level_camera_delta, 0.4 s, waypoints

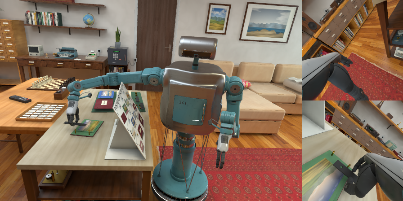R -409 549 978, 8 100 -1, -6 0 -100, 10, tips 18 29 107, 18 63 108, 6 45 65. L 398 629 841, 4 99 16, 26 -17 95, 96, tips 15 12 123, 21 -106 124, 4 -106 125. Base. Camera 1388, 2 36 93, 100 -6 0

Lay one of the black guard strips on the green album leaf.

R525501484500500500490t500503498i501495498m500500500 B500500500
